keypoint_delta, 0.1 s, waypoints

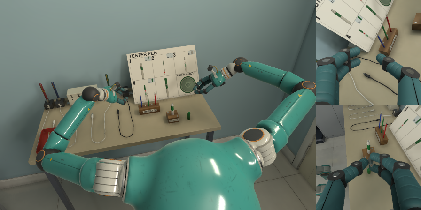R 161 675 949, -81 58 0, 0 0 100, 1, tips 0 -8 146, 12 11 148, -12 8 146. L -219 683 955, 42 55 72, 53 50 -68, 30, tips 0 24 146, 12 -23 147, -12 -23 146. Base. Camera 863, -4 62 78, 100 6 0

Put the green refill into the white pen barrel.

R500500500500500504500500495t500503499i500499499m500498499 L540502512510505486512499497t500500500i500500500m500500500 B500501500
